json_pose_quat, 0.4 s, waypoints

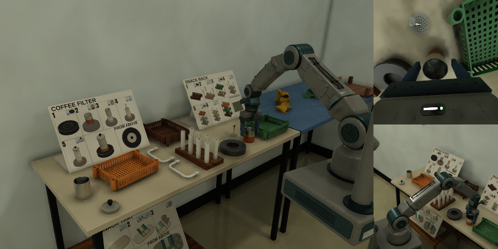R 667 -29 830, -1 0 -100, 0 -100 0, 80. Base. Camera -527 966 1494, 82 -43 -38, -46 -89 1
{"arm": {"position": [0.667, -0.029, 0.830], "rotation": [0.000, 1.000, -0.001, -0.004], "gripper": 0.080}, "base": [0.000, 0.000, 0.000]}

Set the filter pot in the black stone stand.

{"arm": {"position": [0.667, -0.029, 0.831], "rotation": [0.000, 1.000, 0.000, 0.000], "gripper": 0.047}}
